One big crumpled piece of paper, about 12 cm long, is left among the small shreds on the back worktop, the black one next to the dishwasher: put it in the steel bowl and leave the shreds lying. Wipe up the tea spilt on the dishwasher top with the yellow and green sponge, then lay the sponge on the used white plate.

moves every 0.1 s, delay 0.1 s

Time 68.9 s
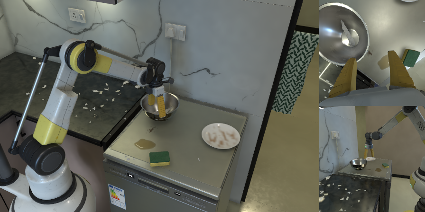C537 R498732545503600502546501411095e433617475

R504507447499510498500
R504506448499510499500
R504507448500510499500
R504510447500511499500
R504513450499510499500
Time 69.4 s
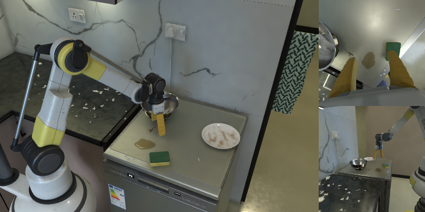C537 R500736517506600503528501404095e430610462

R504518453499510498500
R503521458499510498500
R502520467499508499500
R502516479499505500500
R502508491
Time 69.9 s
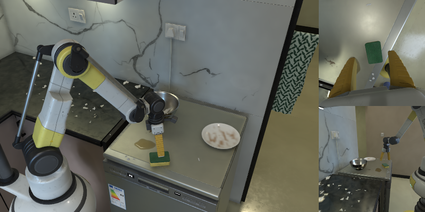C537 R502746494509600502511501401095e433609456

R500502497
hold
hold
hold
hold
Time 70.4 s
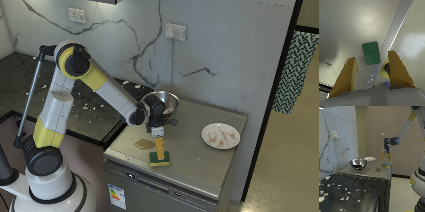C537 R502747494509600501511500401095e434610456

R500511501
R500522502
R501527502
R500526501500500500460
R499524500500500500460
